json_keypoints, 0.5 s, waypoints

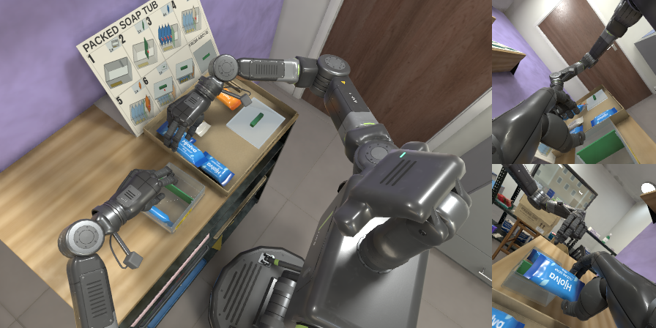R 495 -150 970, 10 45 -89, 20 86 46, 47, tips 15 16 124, 24 78 126, 7 77 125, -10 42 56, -22 41 51. L 451 -9 992, -12 -59 -80, 16 78 -60, 32, tips 15 -23 125, 24 -70 126, 7 -70 126, -10 -40 66, -21 -40 59. Base. Camera 232 237 1733, 9 -47 -88, -90 -42 13
{"right": {"points": [482.7, -204.0, 1076.7, 488.4, -178.6, 954.9, 501.6, -120.8, 985.9], "thumb": [14.5, 15.6, 124.3], "index": [23.6, 77.5, 125.6], "middle": [6.6, 77.5, 125.4], "ring": [-10.3, 42.3, 55.8], "little": [-21.8, 41.4, 50.8]}, "left": {"points": [465.8, 61.9, 1087.8, 455.0, 11.6, 976.4, 446.9, -29.1, 1007.6], "thumb": [14.6, -23.3, 124.7], "index": [23.6, -70.2, 125.8], "middle": [6.7, -70.2, 125.6], "ring": [-10.0, -40.0, 65.9], "little": [-21.3, -39.5, 59.1]}, "base": [0.0, 0.0, 0.000]}

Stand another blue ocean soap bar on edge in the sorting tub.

{"right": {"points": [465.2, -159.0, 1084.4, 474.8, -113.7, 970.6, 484.0, -71.7, 1000.0], "thumb": [15.7, 33.5, 121.4], "index": [22.6, 68.3, 124.5], "middle": [6.4, 68.0, 123.4], "ring": [-10.1, 42.2, 55.8], "little": [-21.2, 41.0, 51.7]}, "left": {"points": [469.5, 72.3, 1082.2, 451.1, -10.0, 993.0, 444.7, -38.7, 1035.9], "thumb": [14.8, -23.3, 124.7], "middle": [6.7, -70.8, 126.0], "ring": [-10.1, -39.9, 65.8], "little": [-20.9, -39.6, 59.1]}, "base": [0.1, -0.1, 0.000]}
